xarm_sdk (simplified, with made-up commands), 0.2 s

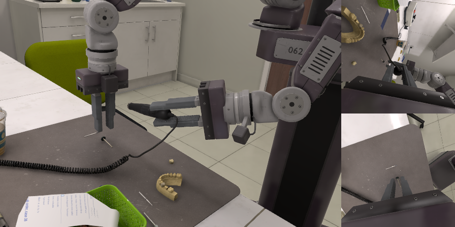R 436 -503 49, 0 0 -100, -90 44 0, 20. L 458 -342 129, 21 -95 -24, 9 -23 97, 26. Camera 966 -87 393, -83 -37 -42, -44 90 7
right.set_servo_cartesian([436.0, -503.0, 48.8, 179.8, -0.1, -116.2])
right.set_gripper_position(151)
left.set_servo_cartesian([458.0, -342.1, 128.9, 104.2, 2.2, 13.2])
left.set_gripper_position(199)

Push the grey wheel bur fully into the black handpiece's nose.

right.set_servo_cartesian([437.3, -502.9, 34.0, 179.8, 0.1, -114.2])
left.set_servo_cartesian([457.9, -341.8, 129.4, 104.0, 2.2, 13.2])
left.set_gripper_position(0)
